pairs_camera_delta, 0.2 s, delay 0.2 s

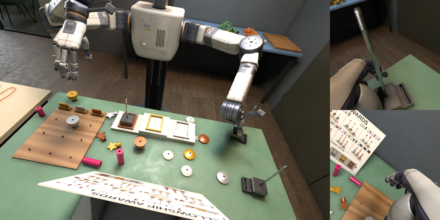R -282 -144 543, -12 71 69, -14 68 -72, 96, tips 15 -12 123, 21 106 124, 4 106 125, -13 107 122, -28 104 102. L 376 96 797, 31 80 51, -41 60 -69, 72, tips 15 -3 124, 24 -90 125, 6 -90 125, -10 -40 66, -21 -39 59. Base. Camera 1417, 12 -71 -69

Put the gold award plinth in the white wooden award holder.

R: position x=+0 y=+0 z=+0 | L: position x=-4 y=+17 z=+19 rotation rx=-0.1 ry=+0.0 rz=+0.0 grip=-11 thumb thumb_x=+0 thumb_y=-6 thumb_z=+0 index index_x=+0 index_y=+6 index_z=+0 middle middle_x=+0 middle_y=+5 middle_z=+0 ring ring_x=+0 ring_y=+0 ring_z=+0 little little_x=+0 little_y=+0 little_z=+0 | base forward=+0 left=+0 turn_left=+0.0
